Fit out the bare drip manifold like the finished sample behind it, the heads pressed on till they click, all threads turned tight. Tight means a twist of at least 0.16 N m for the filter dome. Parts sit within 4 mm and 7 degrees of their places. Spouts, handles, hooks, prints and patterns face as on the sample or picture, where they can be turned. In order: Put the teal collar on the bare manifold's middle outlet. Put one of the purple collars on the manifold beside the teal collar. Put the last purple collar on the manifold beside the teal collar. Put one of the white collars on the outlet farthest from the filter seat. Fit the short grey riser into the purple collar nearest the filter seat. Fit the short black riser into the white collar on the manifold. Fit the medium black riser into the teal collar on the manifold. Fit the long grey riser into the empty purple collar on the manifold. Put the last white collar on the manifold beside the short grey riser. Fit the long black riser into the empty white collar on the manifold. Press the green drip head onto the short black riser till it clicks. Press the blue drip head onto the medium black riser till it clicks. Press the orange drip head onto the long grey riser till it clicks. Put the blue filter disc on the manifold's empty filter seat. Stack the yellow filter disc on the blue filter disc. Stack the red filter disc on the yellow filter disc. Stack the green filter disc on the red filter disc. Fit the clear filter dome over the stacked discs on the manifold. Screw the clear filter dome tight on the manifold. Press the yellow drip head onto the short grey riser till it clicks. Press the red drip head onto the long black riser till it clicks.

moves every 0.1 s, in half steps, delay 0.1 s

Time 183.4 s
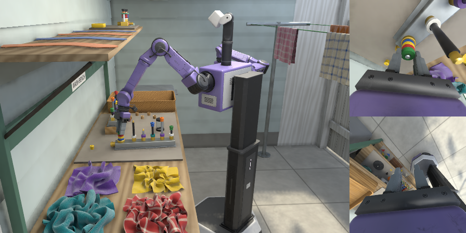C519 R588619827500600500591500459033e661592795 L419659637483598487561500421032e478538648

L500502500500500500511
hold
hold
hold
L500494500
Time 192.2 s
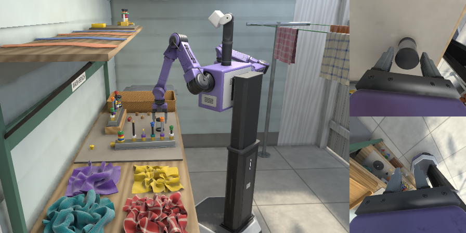C519 R588619827500600500591500459033e661592795 L473668703500600500600500499068e503536690

L500502500500500500460
L500502500500500500490
L500502500500500500490
L500502500500500500490
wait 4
L500484500
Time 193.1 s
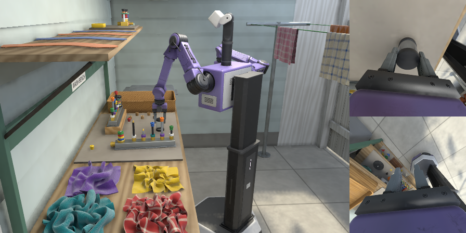C519 R588619827500600500591500459033e661592795 L473668703500600500600500499051e503536691

L499462498
L494432494500498500500
L488414482500492500500
L464416457500480500500
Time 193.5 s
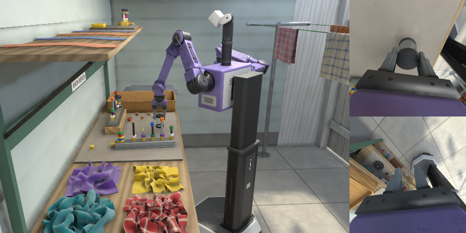C519 R588619827500600500591500459033e661592795 L472657702500600500600500500051e512530686

L445434431500468500500
L427452411499460498500
L420464407499456498500
L419470405500456500500
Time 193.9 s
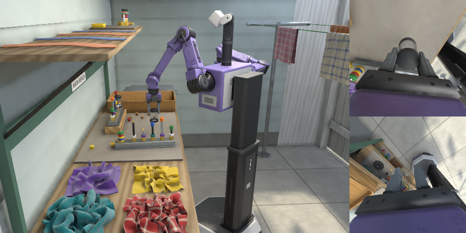C519 R588619827500600500591500459033e661592795 L460645687500600501597499523051e512526679

L420472404498456501500
L422474403498456501500
L420478404498454501500
L417482404498454501500
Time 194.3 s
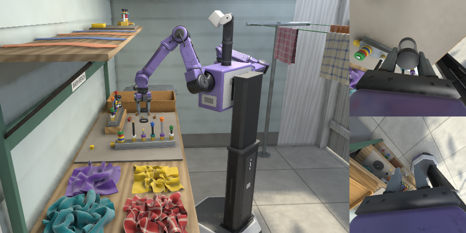C519 R588619827500600500591500459033e661592795 L446640670500600501587499550051e505526674

L417486404498456501500
L419488402498456501500
L420490404498456501500
L422494407498458501500
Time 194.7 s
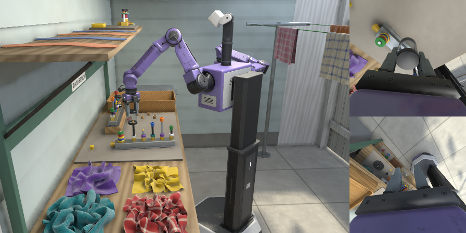C519 R588619827500600500591500459033e661592795 L431637652500600501569499572051e494530669

L428500413498460501500
L443508432498470501500
L462514453498478501500
L480514477
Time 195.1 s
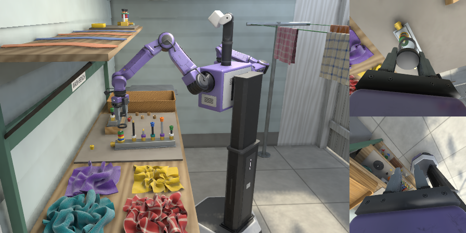C519 R588618827500600500591500459033e661592795 L421638639501600501553499585051e484535664

hold
hold
hold
hold
